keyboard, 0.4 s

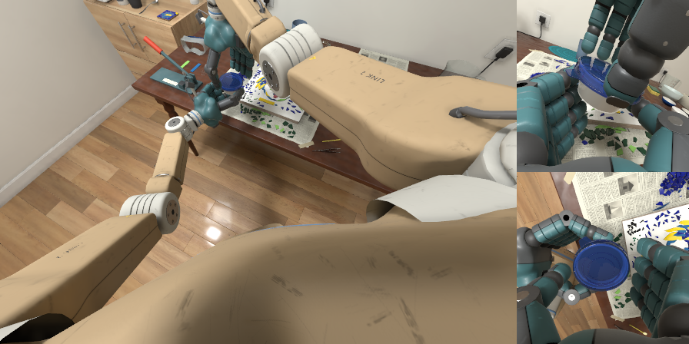R -107 420 619, 1 100 1, 67 -1 74, 95, tips 0 -63 180, 43 58 183, 14 58 183, -14 58 183, -43 58 183. L -105 489 608, 67 -1 74, 68 -41 -61, 55, tips 0 43 180, 43 -38 184, 14 -38 184, -14 -38 184, -43 -38 184. Camera 612, 0 90 44, 100 0 0

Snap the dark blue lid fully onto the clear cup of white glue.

R> r11 s2 i1 l1 x1 L> x15
